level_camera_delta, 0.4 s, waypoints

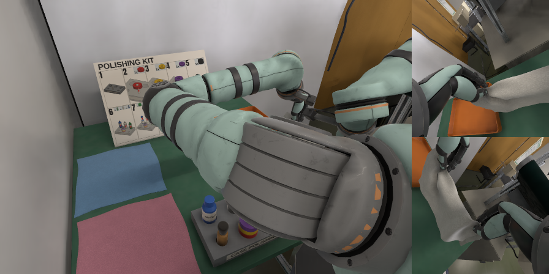R 325 365 444, 0 100 0, 71 0 70, 0, tips 14 37 102, 18 50 105, 3 48 104. L 262 365 593, 1 100 -1, -71 0 -70, 0, tips 13 -38 102, 20 -47 105, 4 -48 104. Base. Camera 532, 0 58 82, 100 0 0

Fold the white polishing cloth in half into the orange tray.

R500499509500500501500t500510496i499487494m500496498 L498499510502499499500t501486494i497513494m500504498
